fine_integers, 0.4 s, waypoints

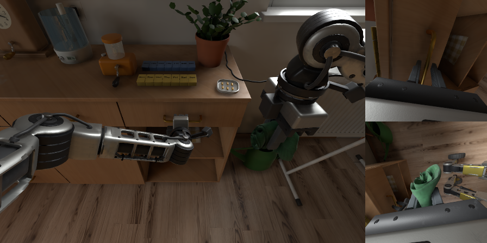R 359 -191 882, -1 0 -100, -100 -9 1, 22. L 581 4 708, 91 -2 -41, -41 0 -91, 25. Base. Head 0 46. Camera 121 0 1180, 70 0 -72, 0 -100 0
35927,-19057,88168,23138,-21170,-39,2202,58056,423,70812,-15030,15241,-9924,2525,0,0,0,-6,7986

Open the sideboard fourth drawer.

35927,-19058,88175,23147,-21160,-39,2120,58048,444,70821,-15026,15238,-9921,1725,0,1,2,-10,7986
